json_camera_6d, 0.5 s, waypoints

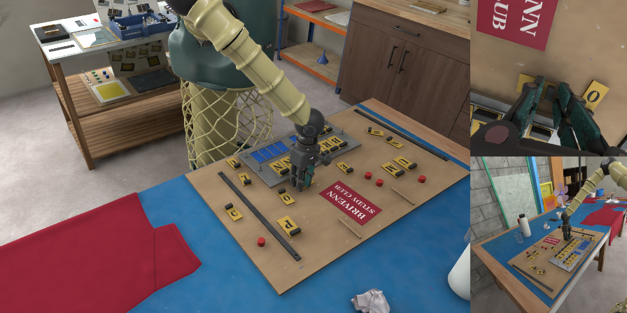R 214 82 1176, 1 77 64, -79 39 -47, 25. Base. Camera 845, 0 -77 -64
{"arm": {"position": [0.214, 0.082, 1.176], "rotation": [0.610, 0.503, -0.613, -0.792, 0.392, -0.467], "gripper": 0.025}, "base": [0.000, 0.000, 0.000]}

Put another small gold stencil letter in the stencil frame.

{"arm": {"position": [0.214, 0.081, 1.176], "rotation": [0.610, 0.500, -0.615, -0.792, 0.393, -0.467], "gripper": 0.000}, "base": [0.000, 0.000, -0.001]}
